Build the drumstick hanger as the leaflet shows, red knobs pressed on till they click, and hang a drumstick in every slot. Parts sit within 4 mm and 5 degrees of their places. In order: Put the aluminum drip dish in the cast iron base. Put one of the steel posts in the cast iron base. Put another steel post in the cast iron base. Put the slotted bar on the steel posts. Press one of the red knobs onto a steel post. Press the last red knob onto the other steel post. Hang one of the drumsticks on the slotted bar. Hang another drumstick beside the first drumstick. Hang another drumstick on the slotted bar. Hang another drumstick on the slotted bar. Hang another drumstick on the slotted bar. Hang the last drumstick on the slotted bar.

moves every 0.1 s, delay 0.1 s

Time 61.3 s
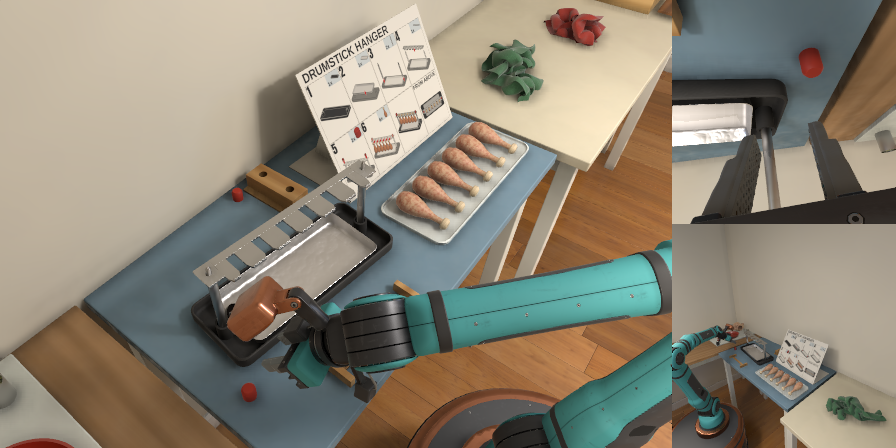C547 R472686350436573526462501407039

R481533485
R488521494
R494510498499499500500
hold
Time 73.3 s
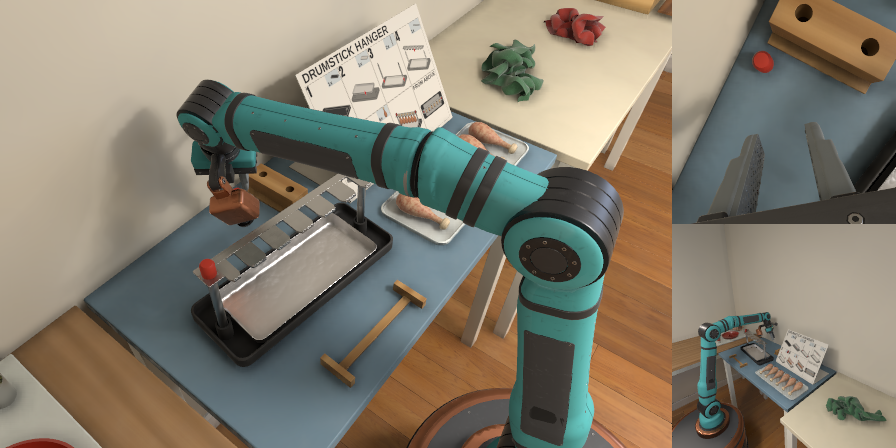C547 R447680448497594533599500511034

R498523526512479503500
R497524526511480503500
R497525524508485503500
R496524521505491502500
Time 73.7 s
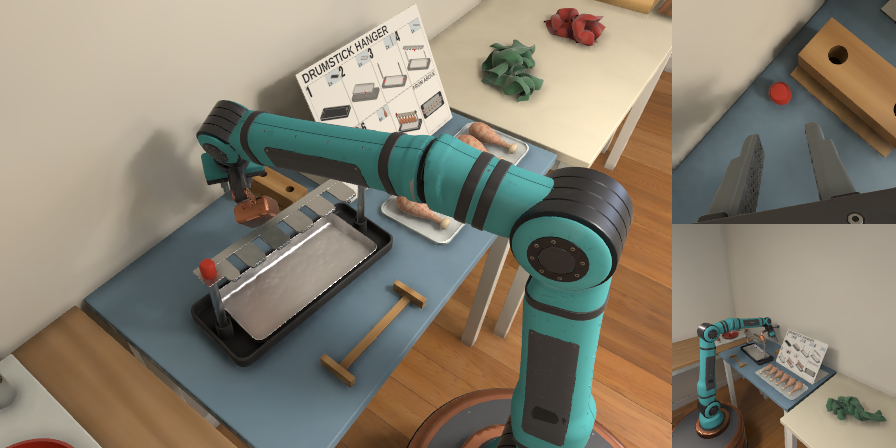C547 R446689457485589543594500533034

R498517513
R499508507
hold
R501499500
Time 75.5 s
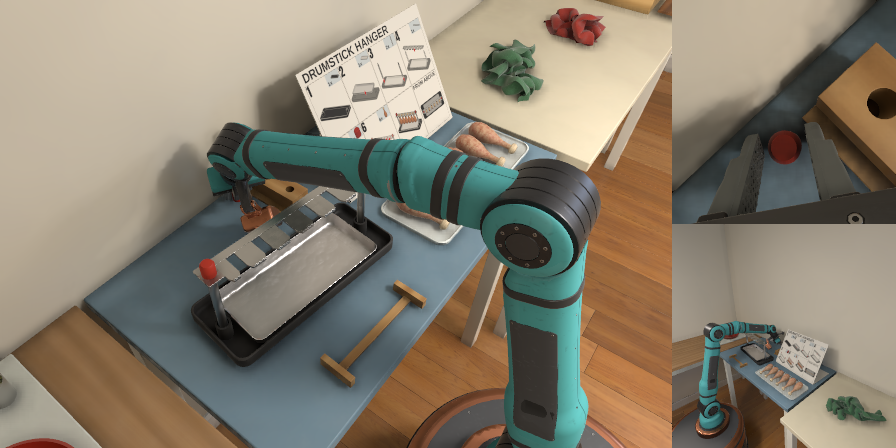C547 R442704467482588545593500536031

hold
hold
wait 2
R502487497
R504475493
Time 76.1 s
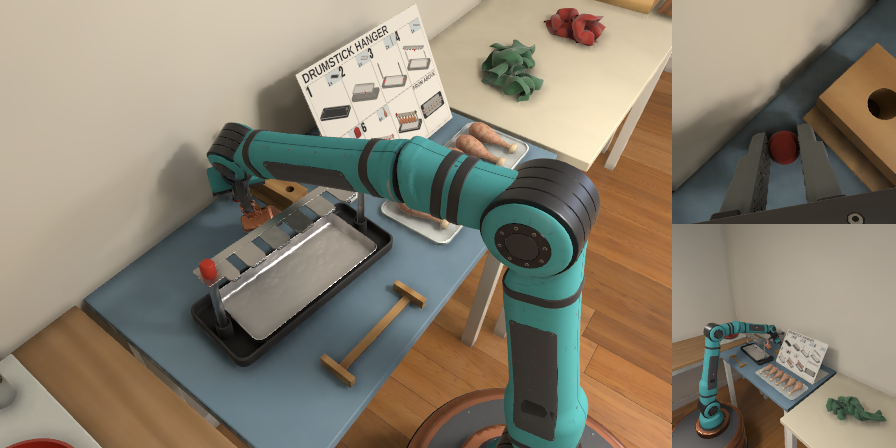C547 R442703467483588545593500536023

R510457490500503500500
R516445489500506500500
R524438491500509500500
R530434492500512500500
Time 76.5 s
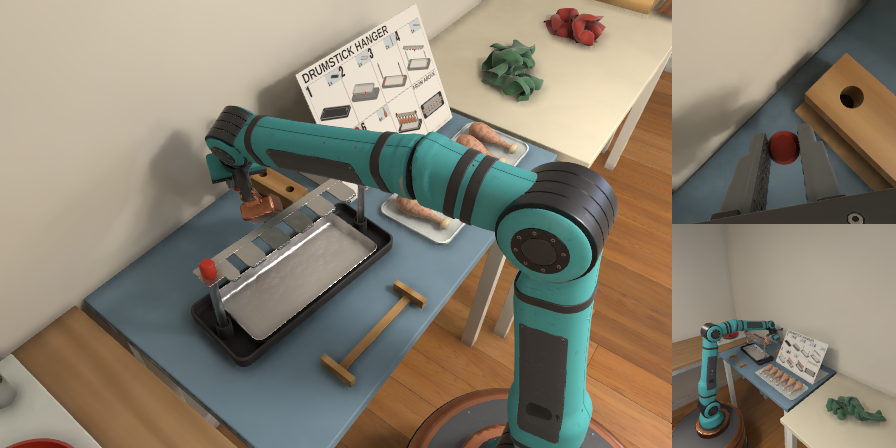C547 R447688464485588545595500531023

R536436493500513500500
R540437492500515500500
R545441489500516500500
R548444485500516500500
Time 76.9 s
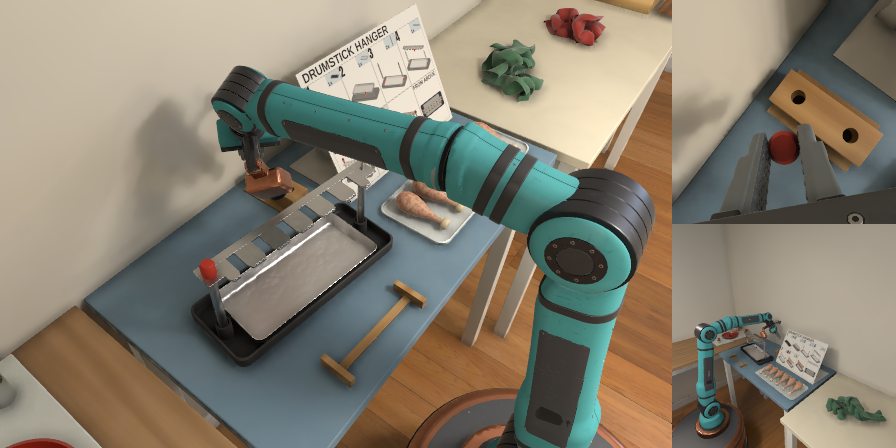C547 R461665461493588547599501513023

R552449480500516500500
R555454476500516499500
R559462473500516499500
R562469470500516499500
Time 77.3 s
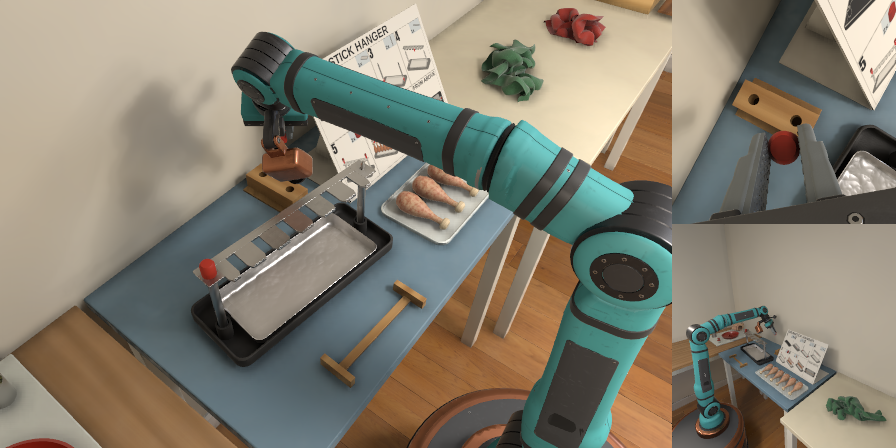C547 R477651455501588548600501497023

R565476469500516500500
R566482469500515500500
R565493471500514500500
R561503475500512499500
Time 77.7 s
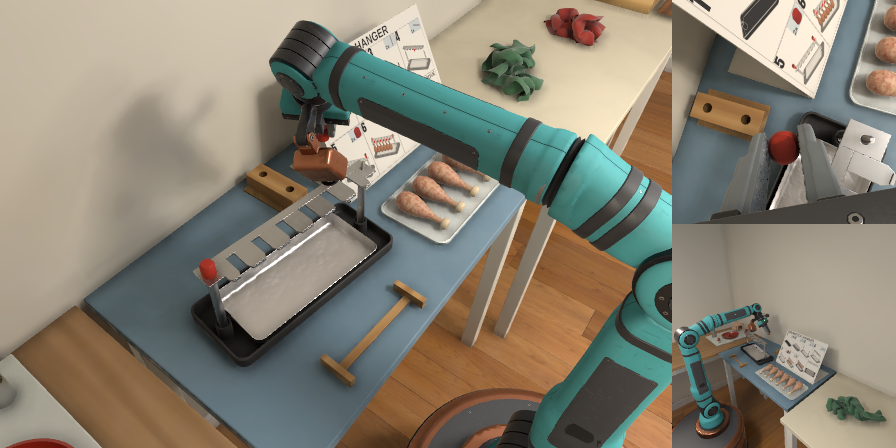C547 R498645445508588547598501480023

R547515484500508499500
R532521493500505499500
R516518499
hold
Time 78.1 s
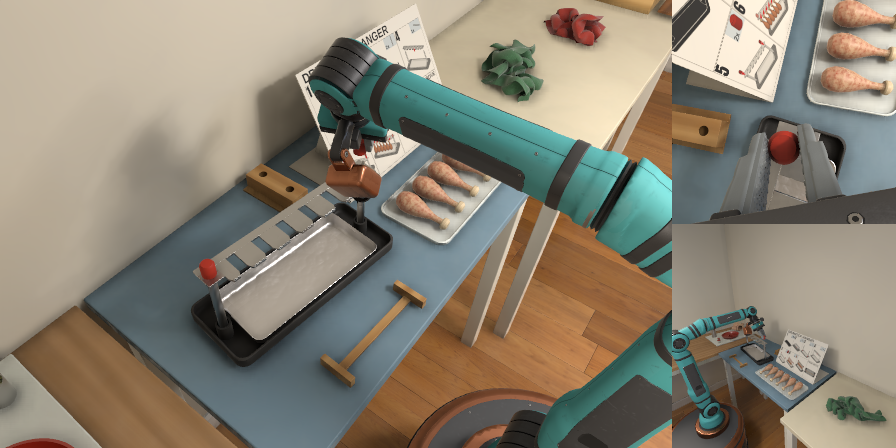C547 R511651442513588546596500473023

hold
hold
hold
R501503499
R501507498
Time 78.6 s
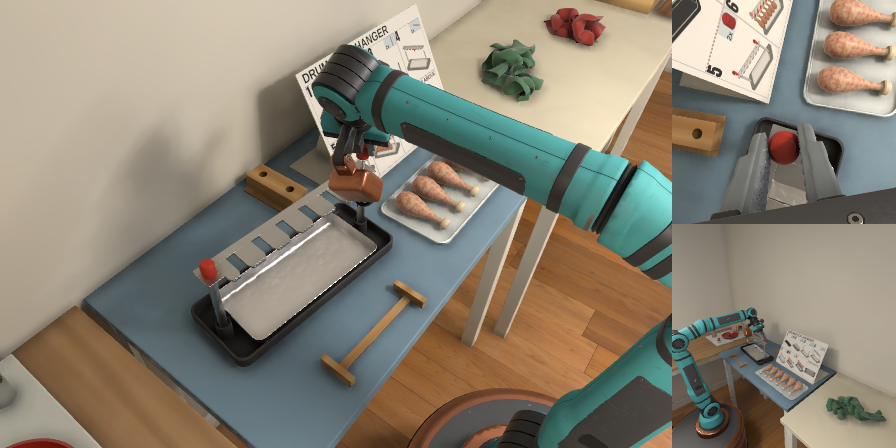C547 R511652442513588546596500473023

R501510498
R501511499
R501512499
R501512500
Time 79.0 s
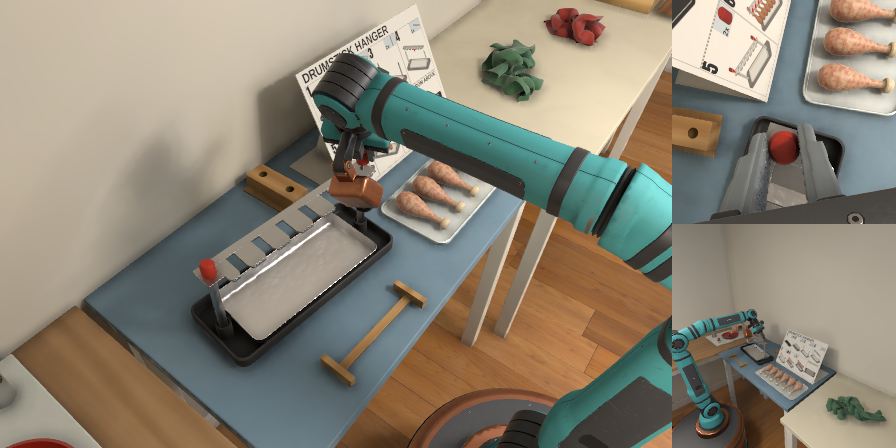C547 R511656441513588546596500473023

hold
R501503499
hold
hold
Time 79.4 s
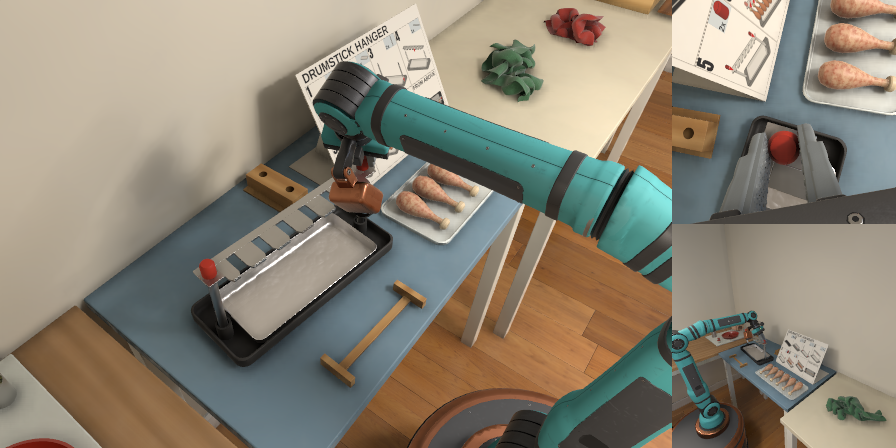C547 R511658441513588546596500473023

hold
R501502500
R501505500
R501508501
R501509501
R501511502
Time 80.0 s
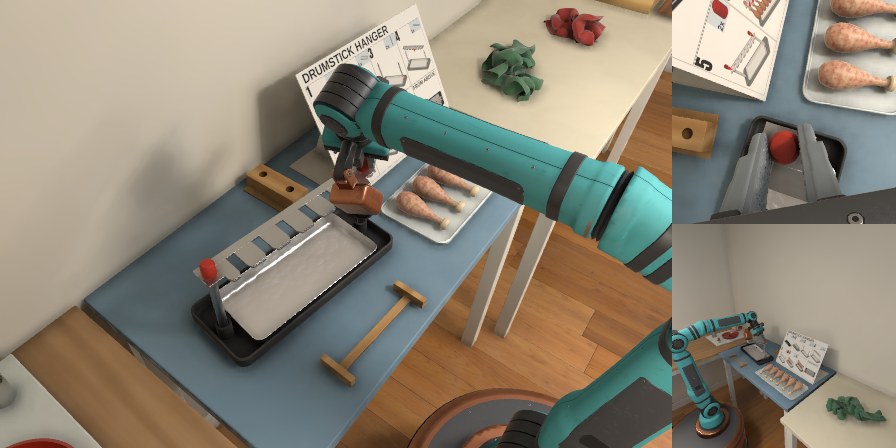C547 R511659441513587547596501473023

R501511502
R501512502
R500511502
R500506500
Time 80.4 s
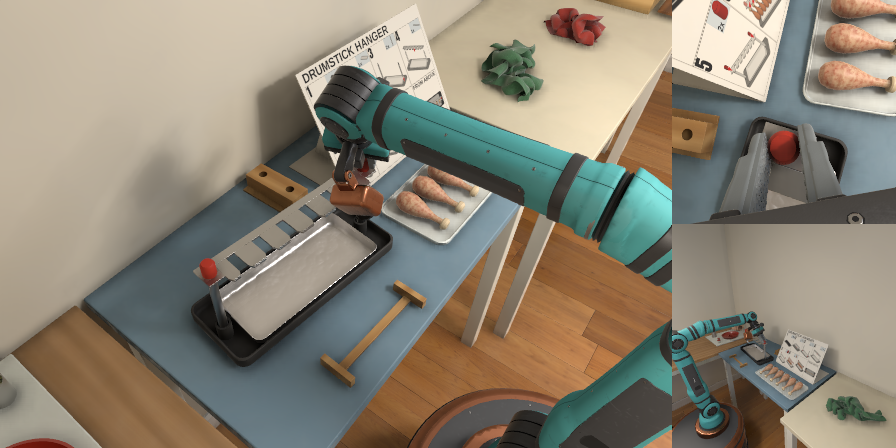C547 R511659441513587547596501473023

R500501499
R500497499
R500494499
hold
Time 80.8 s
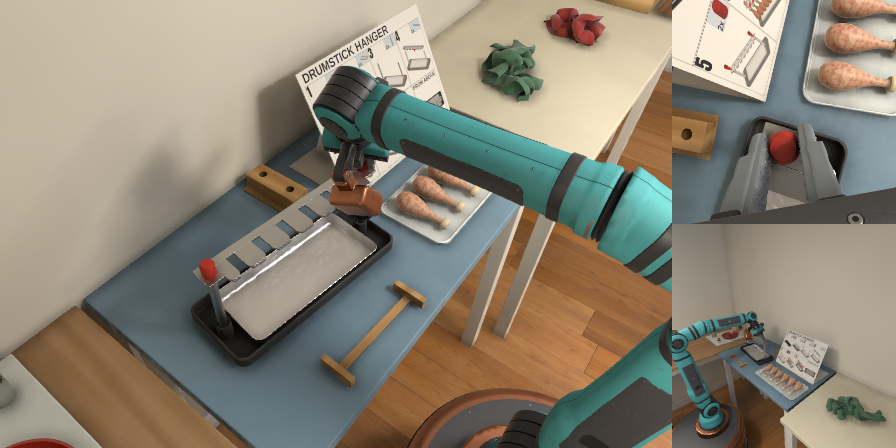C547 R511659442513587547596500473023

R501494498
hold
hold
R501497499
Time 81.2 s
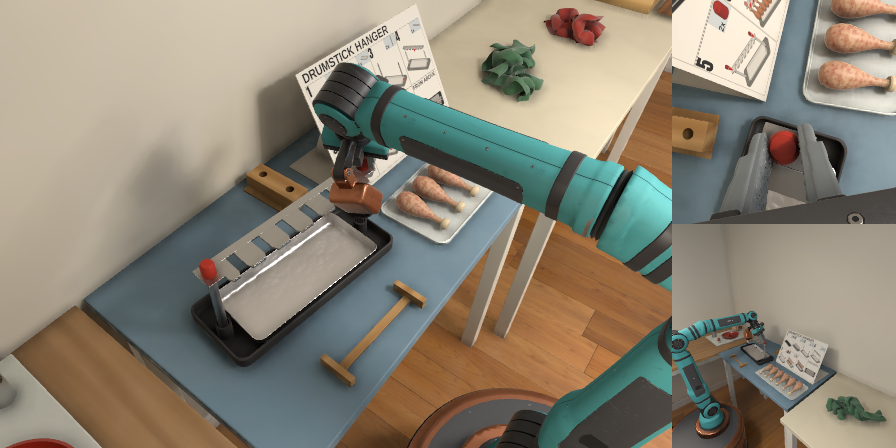C547 R511658441513587547596500473023

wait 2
R501499499499499499500
R500500499498499499500
R500502499
R501502499
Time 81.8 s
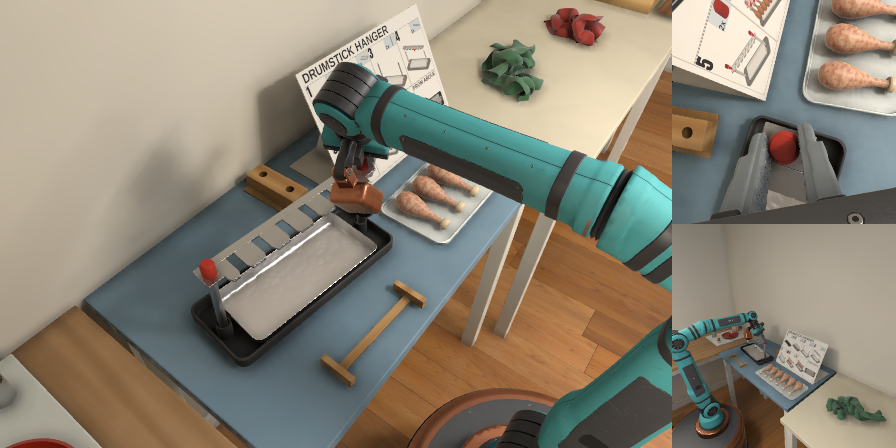C547 R511659442513588546596499474023

hold
R501499498500501500519
hold
hold
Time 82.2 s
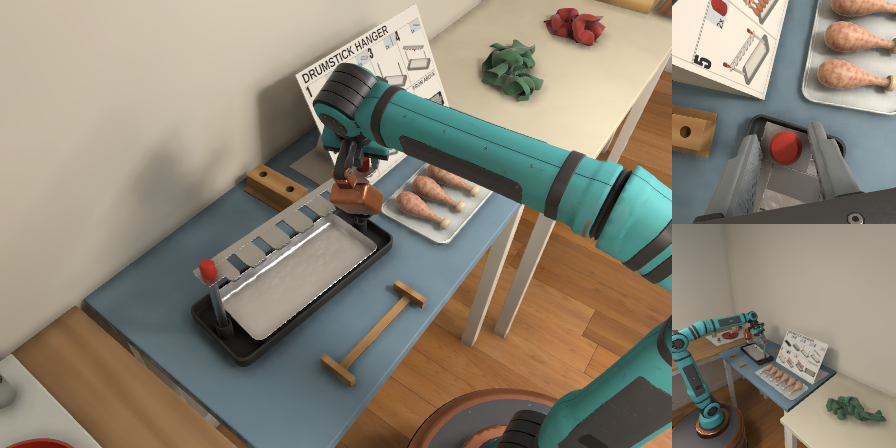C547 R511659441513588546596499473042

hold
hold
hold
R500489494
R498478489
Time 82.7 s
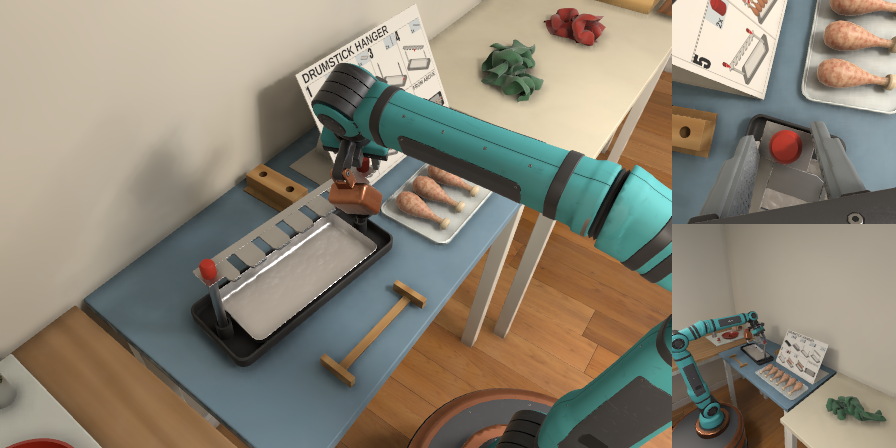C547 R511659441514588545596499473042

R497469483498503501500
R498467481495506501500
R505475482492511503500
R512484484490514504500
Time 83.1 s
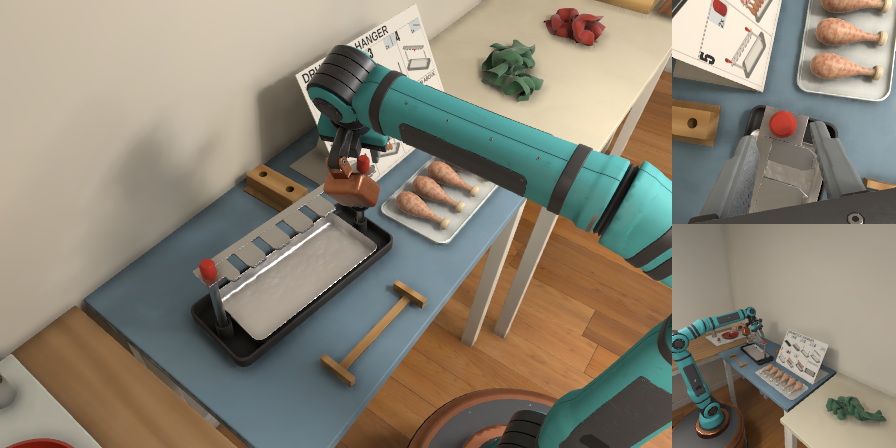C547 R510649435515590541595499467042

R519495488488517505500
R523504491487518506494
R523509494487518507500
R523511495488518508500
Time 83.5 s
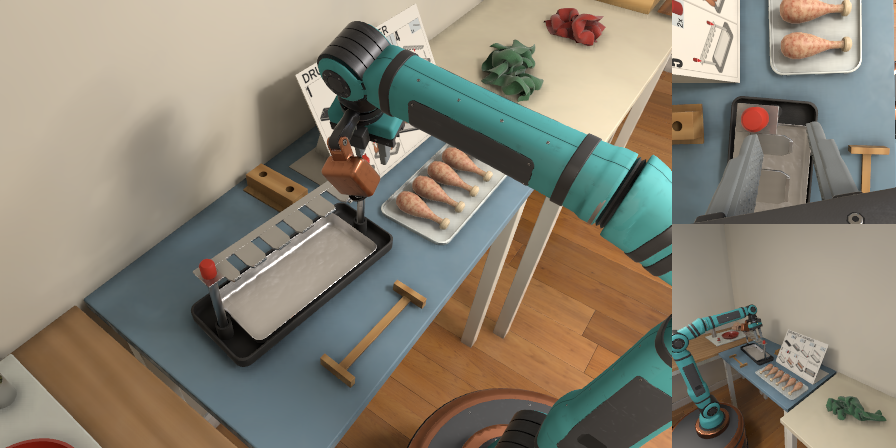C547 R517649432515596524586499450036

R522511495488519509500
R521512496488519510500
R520513496488519510500
R519512497489519510500
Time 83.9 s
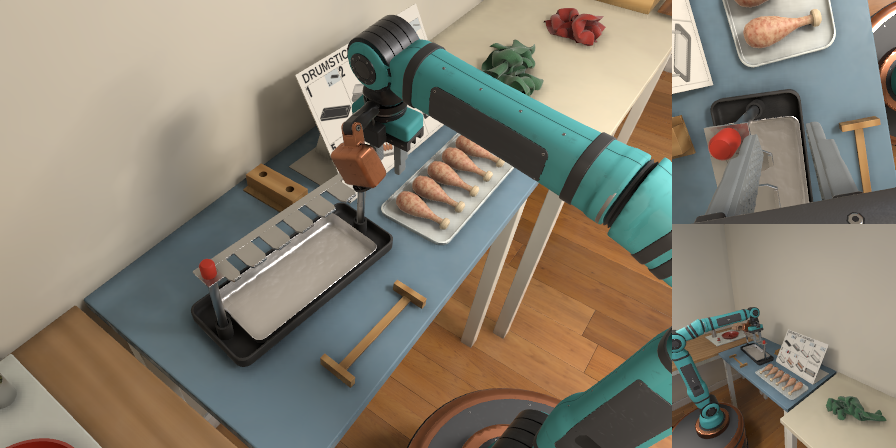C547 R524653431508599508573499432036

R518512497490519511500
R518511497491519512500
R517512497492519512500
R517511498493519512500
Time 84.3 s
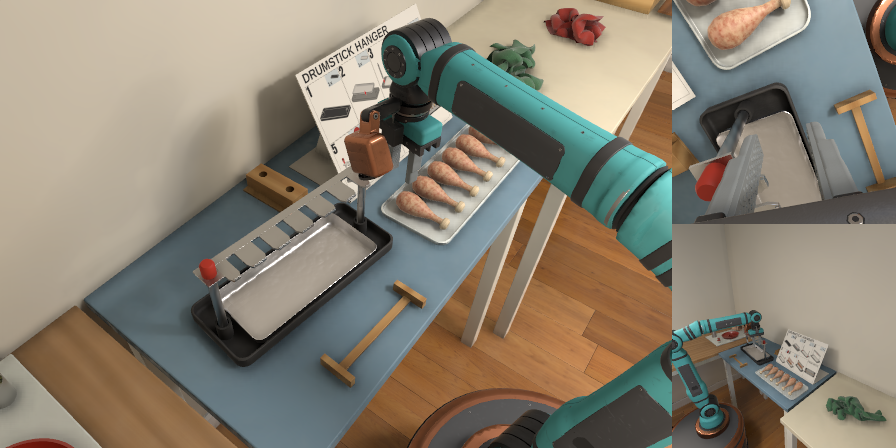C547 R530658430494600495555499416036

R516513499494519512500
R517512500494519512500
R517512500495520512500
R517512501496520512500
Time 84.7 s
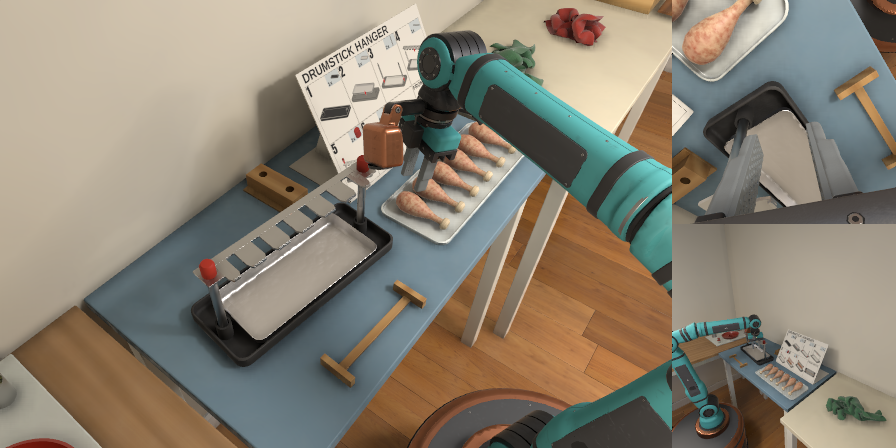C547 R535662430480598491537499407036

R517513502497521512500
R517514502498521512500
R517514503499521512500
R518515503499521511500
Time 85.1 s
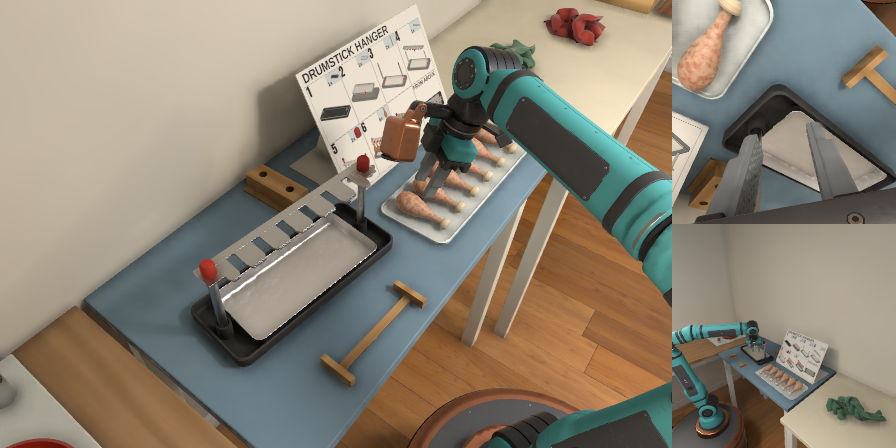C547 R540667432465594495514499401036

R519515503500521511500
R519516504501522510500
R519516505502522510500
R519517505502522509500
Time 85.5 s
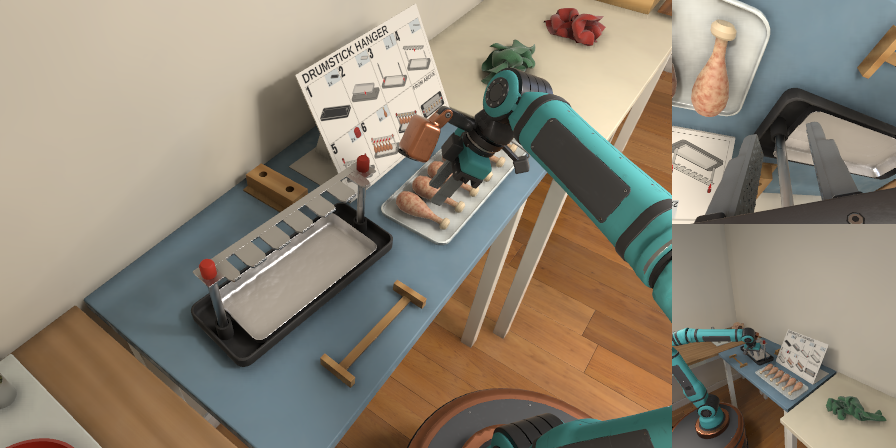C547 R547673433452588506486499401036

R520518506503522509500
R521519506503522508500
R521520507504523508500
R520522508504523508500
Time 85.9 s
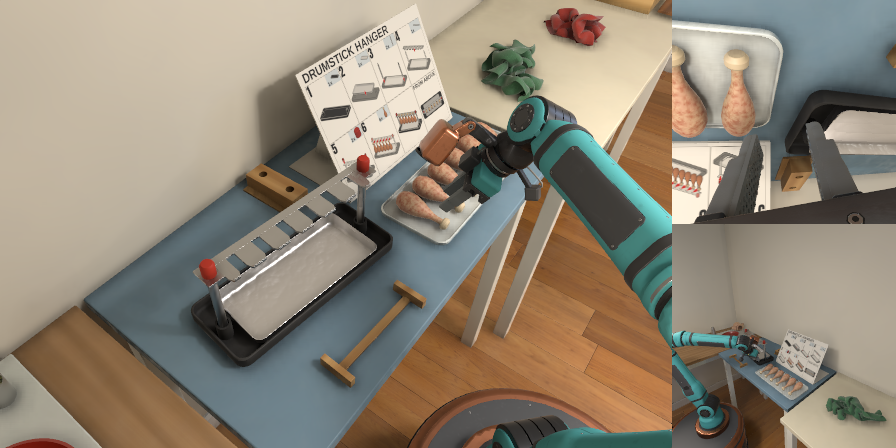C547 R553679435448583519464500407036

R519524509505522508500
R517526509506521508500
R512528510505516506500
R507527509503511503500
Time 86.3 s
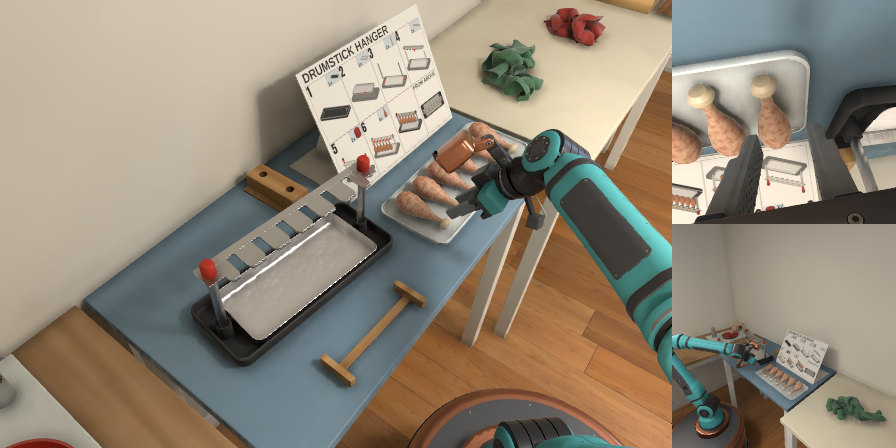C547 R558688439447576538442500419036

R503520507
hold
hold
hold
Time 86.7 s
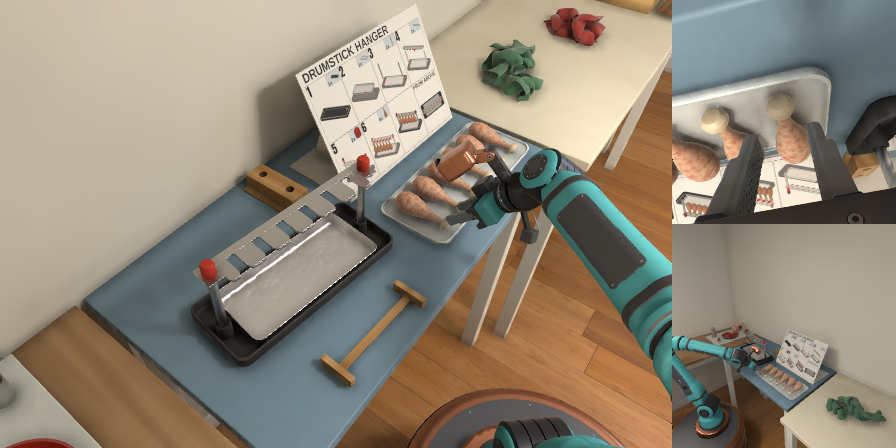C547 R559692440448576540439500420036

hold
R497507502
R493515505
R490522507
R490523508501501500497
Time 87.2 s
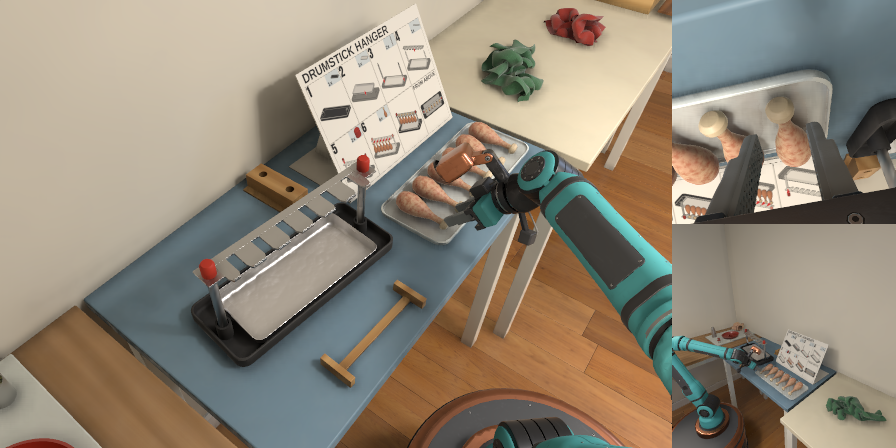C547 R557695441448576540440500420036

R491520507
R493516506501501501497
R496510503500500501500
R498505501500500500497
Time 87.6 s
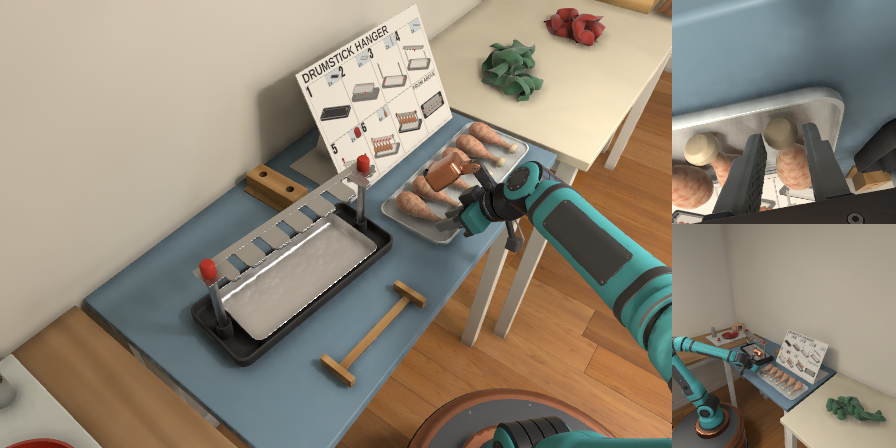C547 R554702444448575541439501421030

hold
R500499500500500500497
hold
R501499500500500500497
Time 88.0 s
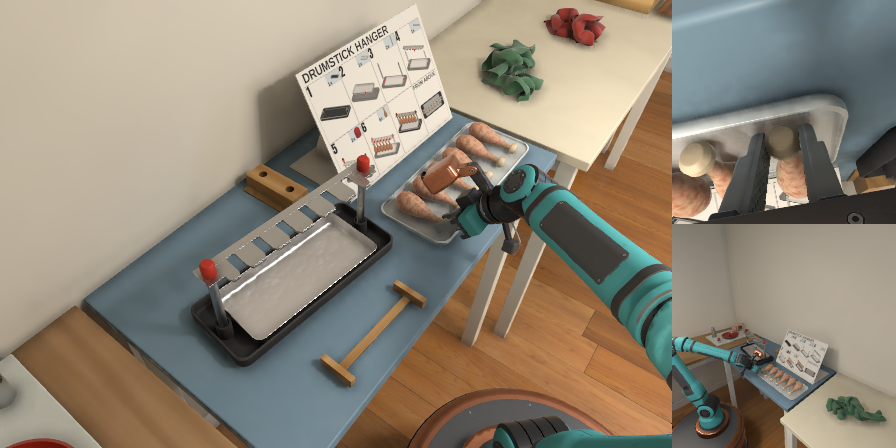C547 R554703444448575540439500421024

hold
hold
R501489499501500501496
R501478499501500502508
R500466499502500503500
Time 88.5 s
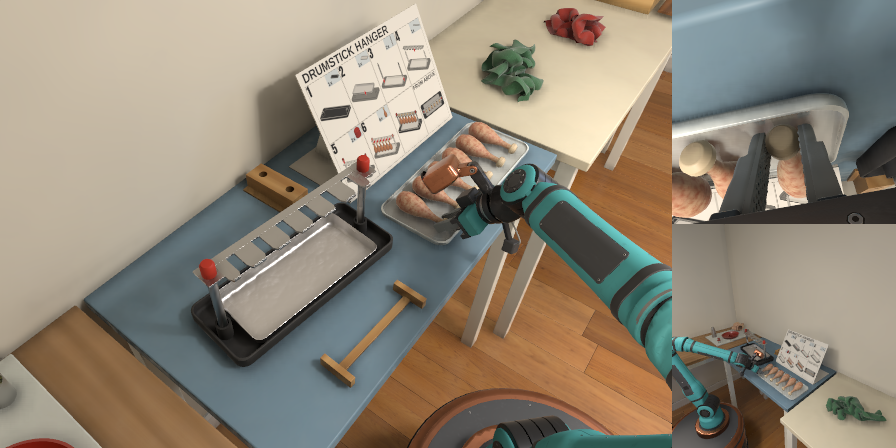C547 R554702444448575541439501421023

R500460499503500504500
R500457500503500504500
R501456500503500504500
R501456500503500503500
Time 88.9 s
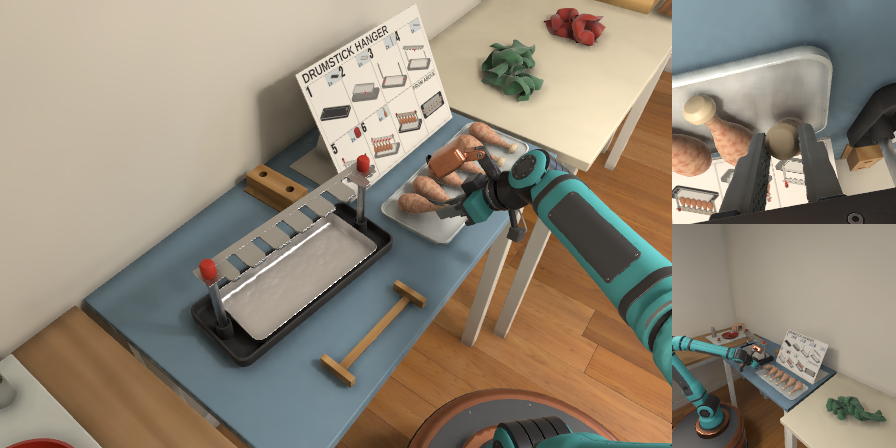C547 R554687444445572543439500421024

R501457500502500503500
R500460500
R500467500
R500478500
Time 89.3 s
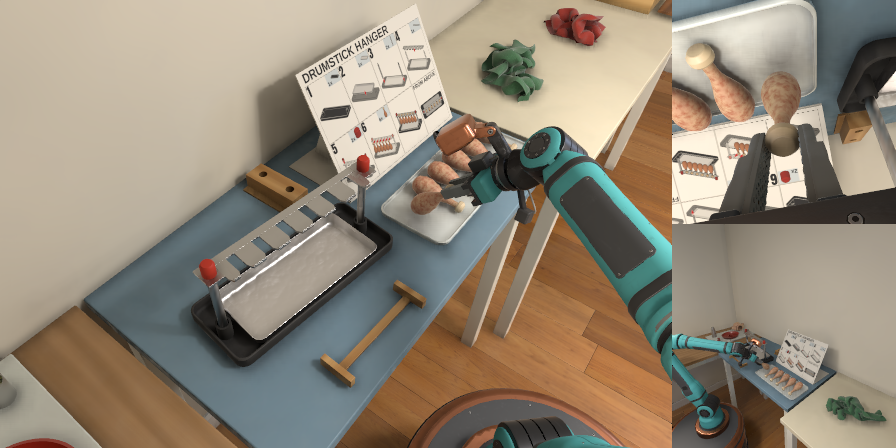C547 R554675444443570544439500421023

hold
hold
hold
hold
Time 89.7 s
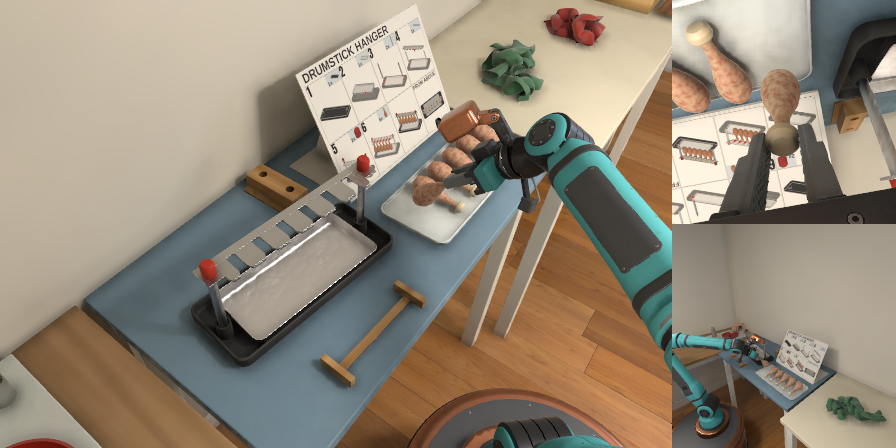C547 R554672444443570544439500421023

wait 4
R495497488501500501500
R489495475502500502500
R481491457505501505500
R475488446508501509500
R471486441511502513500
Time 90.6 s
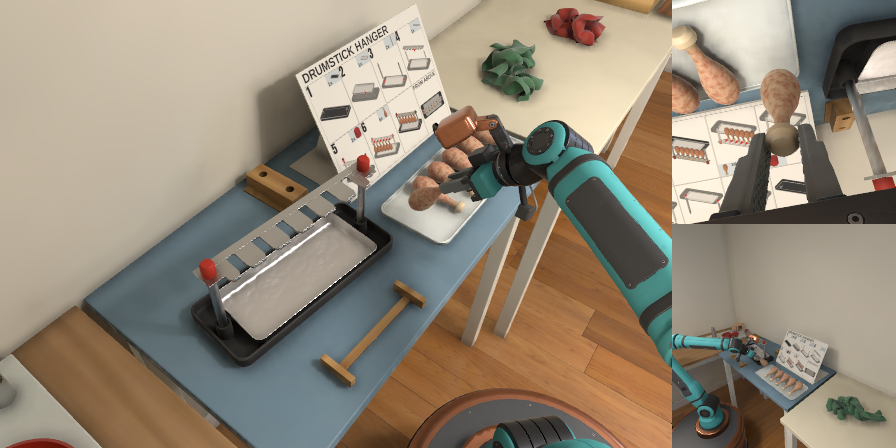C547 R549670436442567546438501421023

R470486441513502516500
R474488450512501516500
R477490459510501514500
R480492467509501512500
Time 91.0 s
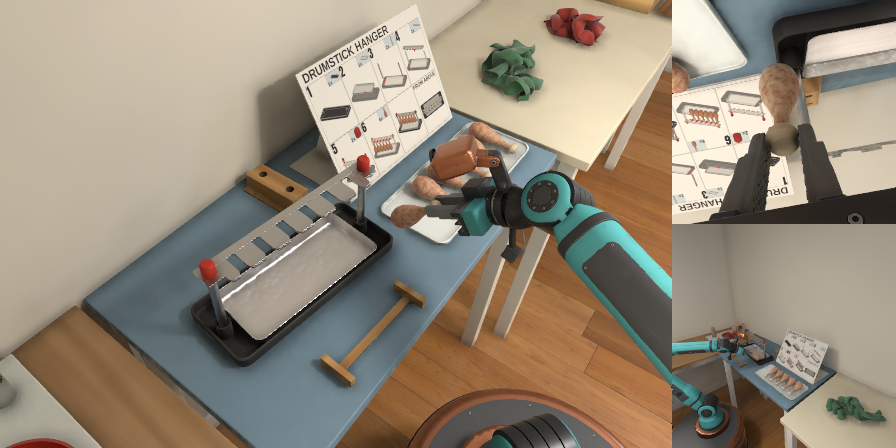C547 R540666417433550556436501423023

R481493471508501510500
R484494475506500508500
R486496479504500506500
R486497483503500504500
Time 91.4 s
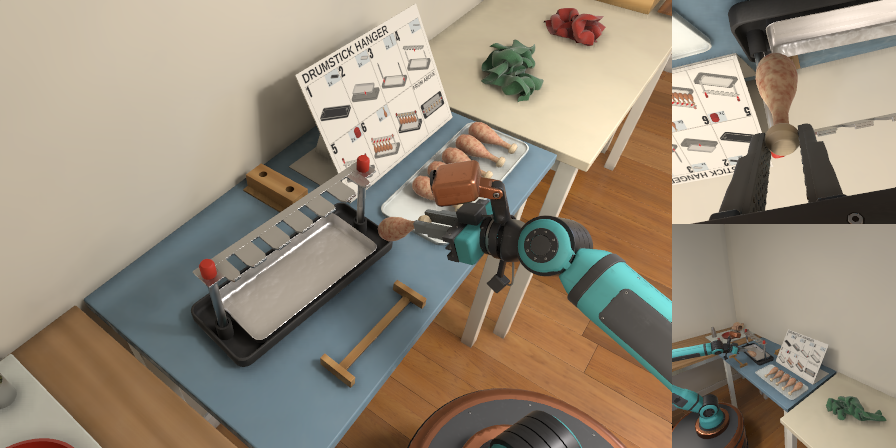C547 R535664408430538560435501424023

R487497484503501503500
R487496484503500503500
R487497483503500503500
R485497483502500503500
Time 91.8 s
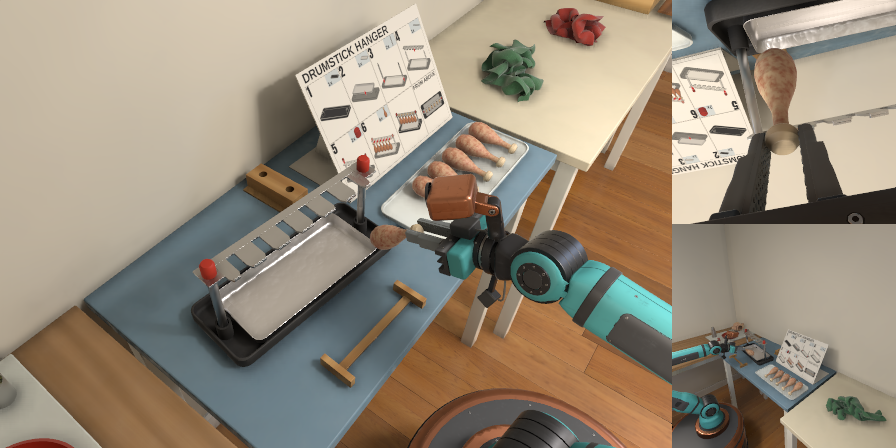C547 R531663402429533562434501424023

R483498483
R481498483499500501500
R479498483499500500500
R479498482499501499500
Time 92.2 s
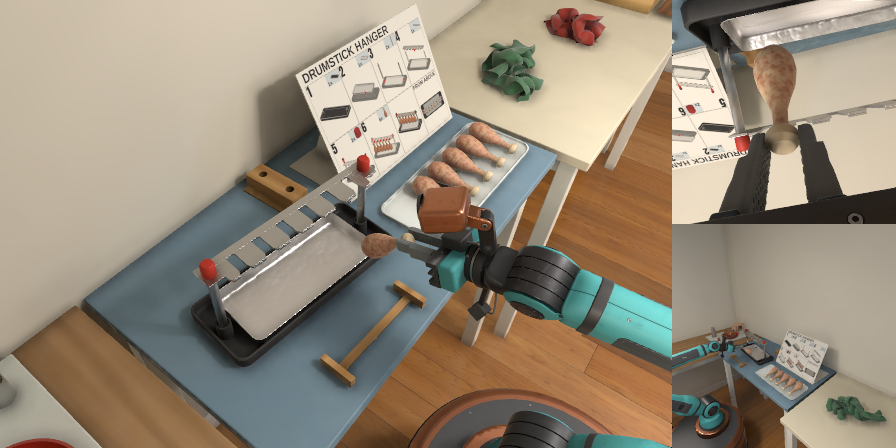C547 R526663397429532562434500425023

R479498482499501499500
R474498480496501496500
R466499478493501493500
R459499475490502489500
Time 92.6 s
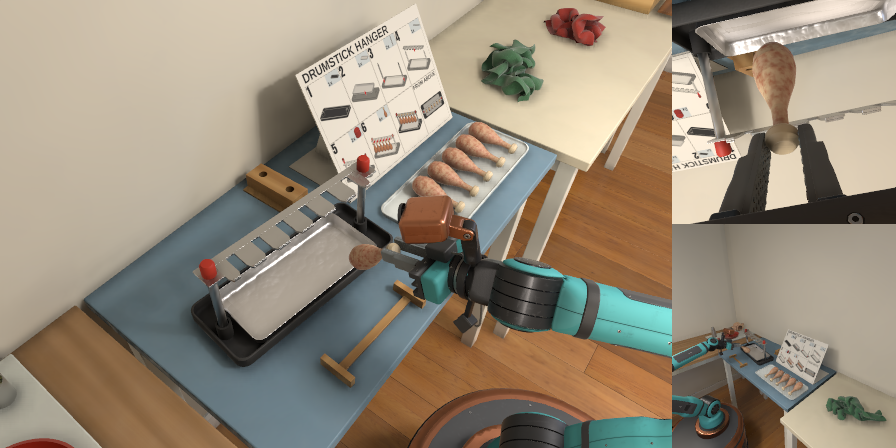C547 R518663390431535563433500426023

R456499475487502486500
R456498476485502484500
R457497478483501482500
R457496479483501482500
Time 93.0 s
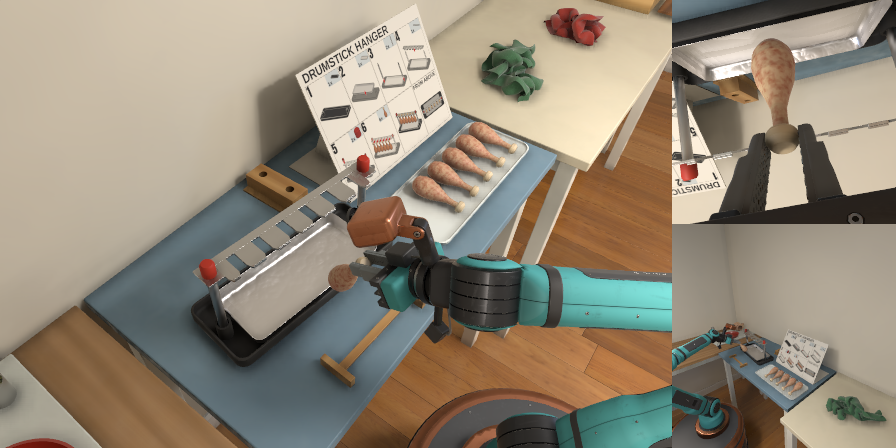C547 R505662383439555558431500427023

R457495480482501482500
R455493480483501483500
R450491479483502483500
R447489479485502485500
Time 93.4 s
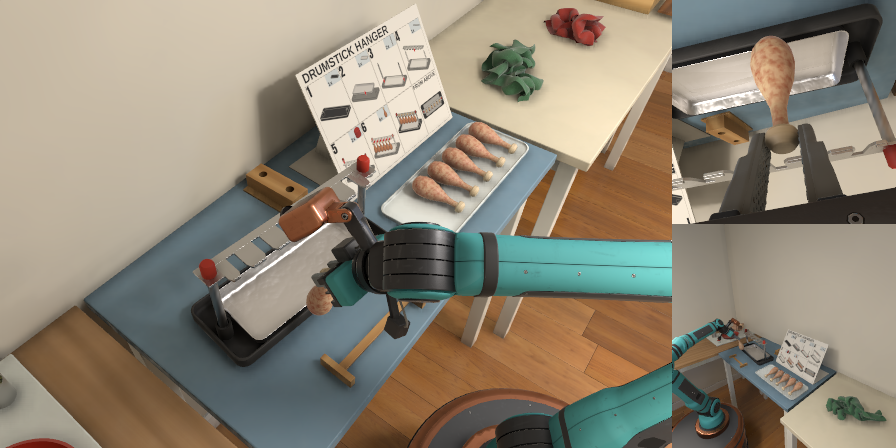C547 R490661376454576545431500428023

R451489482489501489500
R461490486
R477493491
hold
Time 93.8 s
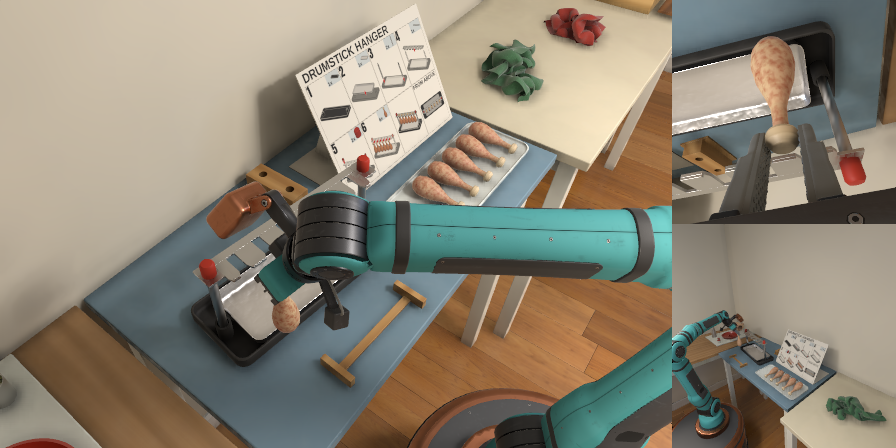C547 R475658370464586536430501429023

R498497499500500500500
R501498500
hold
hold
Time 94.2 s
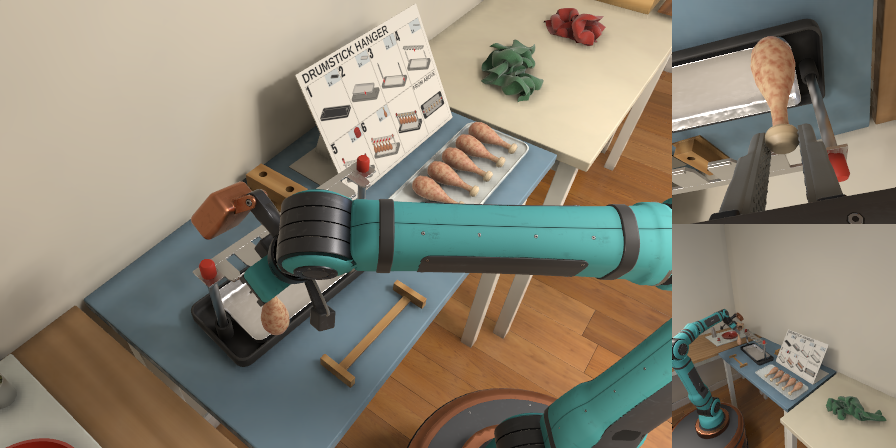C547 R473657370464586536430501429023

R497499504
R490499511500500501500
R483500519
R478500523501500502500
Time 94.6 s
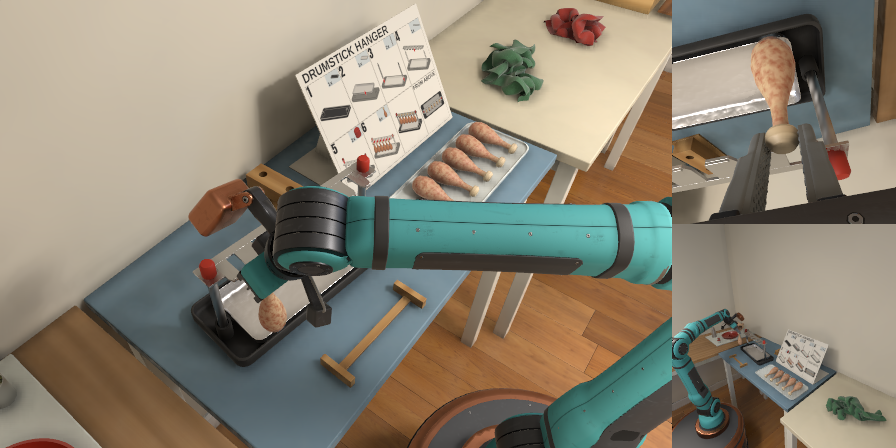C547 R470657372464586536430500429023

R477500524
R479500522
R481500520
R483502518
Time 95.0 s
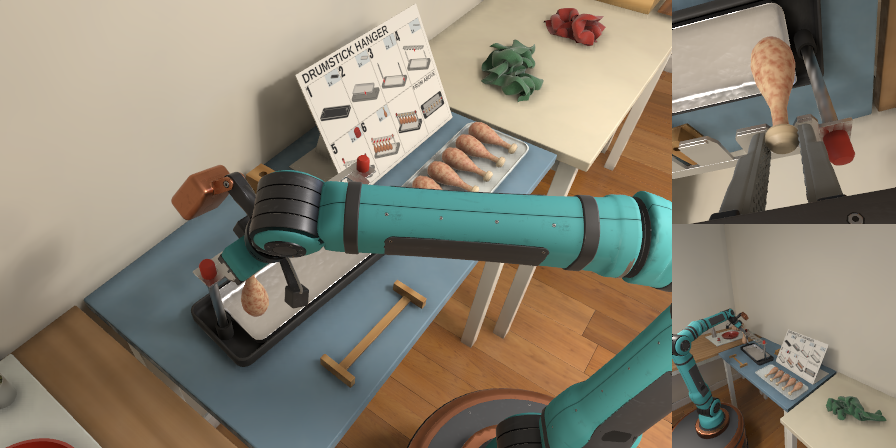C547 R462658381463586536430500429023

R486503515
R490505511
R495505506
R499502503500500500511
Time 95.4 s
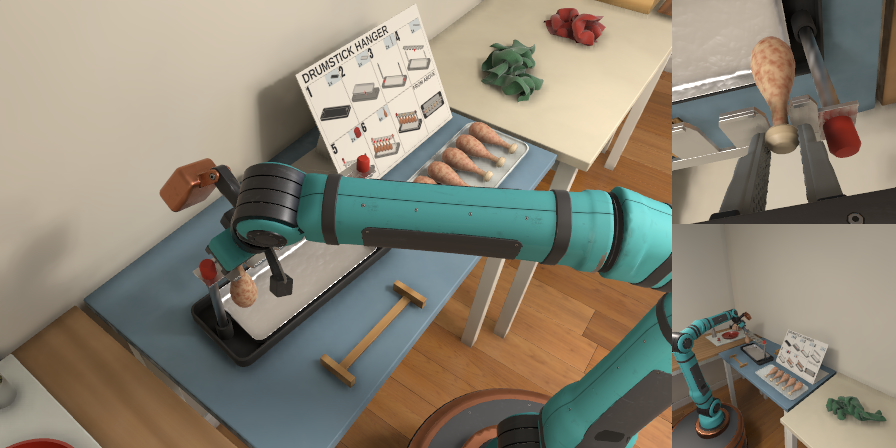C547 R458660384463585537430500429023

R501500501
hold
hold
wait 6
R505487496
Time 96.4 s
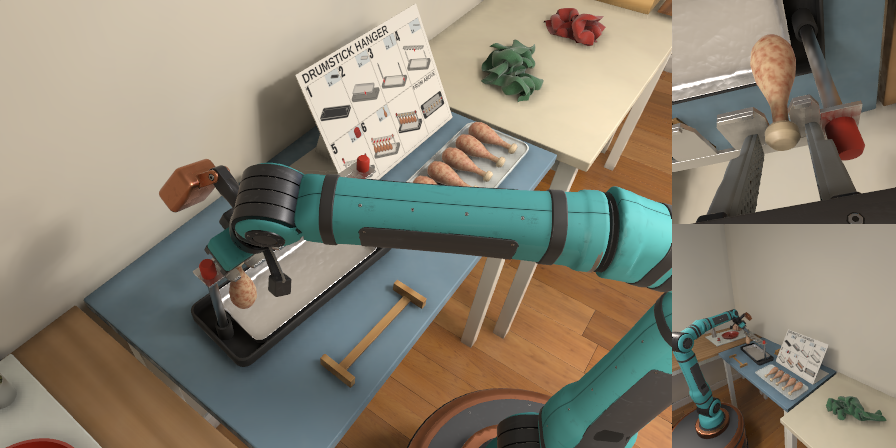C547 R458660385463586536430500429034

R511477493
R523469494501500501500
R534471500
R547480511502499502500
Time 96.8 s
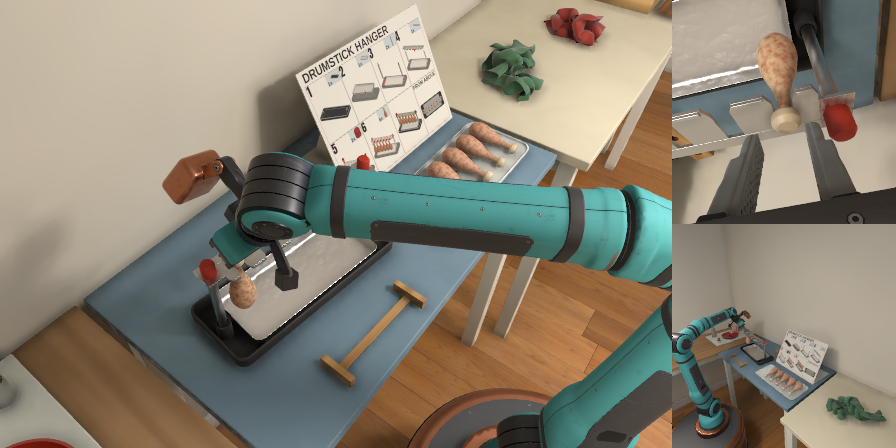C547 R466651384463585537430500429034

R556489521503499504500
R562499528505498505500
R563504532506498506500
R562509533507498506500
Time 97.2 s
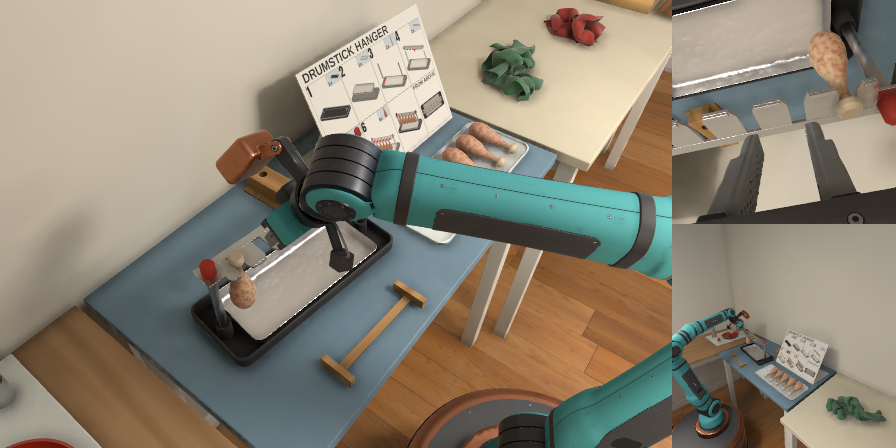C547 R483650392458581540431500427034

R560512534507499506500
R559513534506499506500
R558514534506498506500
R555514533505498505500
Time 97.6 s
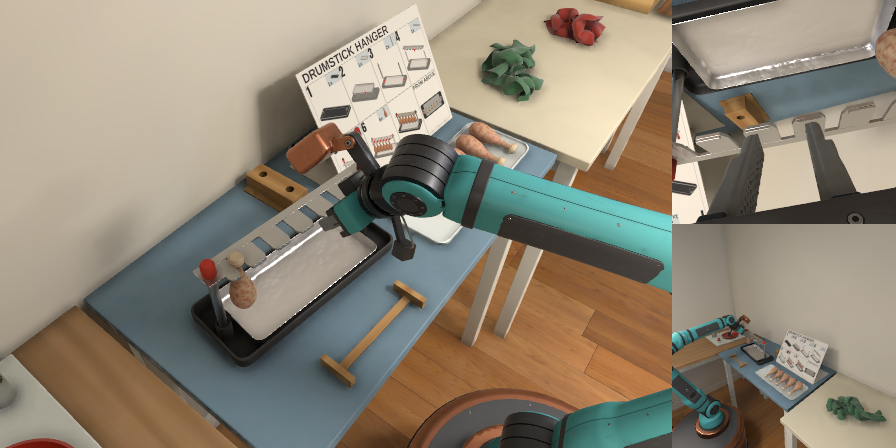C547 R504655405450574544433499426034

R551515531505498504500
R547515529504499503500
R545515528503499502500
R543515527
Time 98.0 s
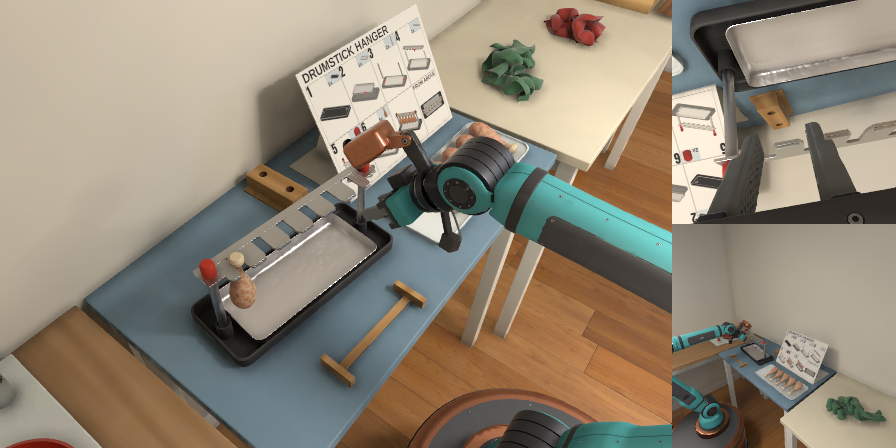C547 R518660413446571546435500424034

R543515527501499501500
R542516528501499500500
R542517528500499499500
R542517528
